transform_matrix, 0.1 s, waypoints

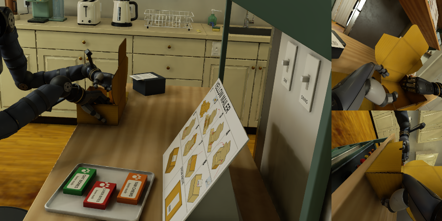R 537 -44 885, 68 2 -74, 4 100 6, 9, tips 15 33 124, 21 56 124, 4 57 124, -13 56 122, -27 58 109. L 503 168 934, -1 -97 -23, -99 3 -11, 52, tips 24 -16 124, 24 -82 125, 10 -85 125, -10 -41 65, -21 -40 58. Base. Camera 752 -1355 1425, 1 94 -35, 100 1 5
right matrix: -0.736 0.036 0.676 0.537 0.065 0.998 0.016 -0.044 -0.674 0.056 -0.737 0.885; gripper: 0.009; thumb: 0.015 0.033 0.124; index: 0.021 0.056 0.124; middle: 0.004 0.057 0.124; ring: -0.013 0.056 0.122; little: -0.027 0.058 0.109
left matrix: -0.119 -0.993 -0.007 0.503 -0.224 0.033 -0.974 0.168 0.967 -0.115 -0.226 0.934; gripper: 0.052; thumb: 0.024 -0.016 0.124; index: 0.024 -0.082 0.125; middle: 0.010 -0.085 0.125; ring: -0.010 -0.041 0.065; little: -0.021 -0.040 0.058
base: 0.000 0.000 0.000

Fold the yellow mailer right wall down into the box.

right matrix: -0.708 0.023 0.706 0.538 0.055 0.998 0.023 -0.044 -0.704 0.055 -0.708 0.865; gripper: 0.000; thumb: 0.016 0.045 0.121; index: 0.021 0.055 0.123; ring: -0.012 0.054 0.120
left matrix: -0.104 -0.995 -0.012 0.503 -0.226 0.036 -0.974 0.167 0.969 -0.098 -0.228 0.923; gripper: 0.056; thumb: 0.015 -0.011 0.124; middle: 0.007 -0.082 0.125; little: -0.022 -0.040 0.058
base: 0.000 0.000 -0.001
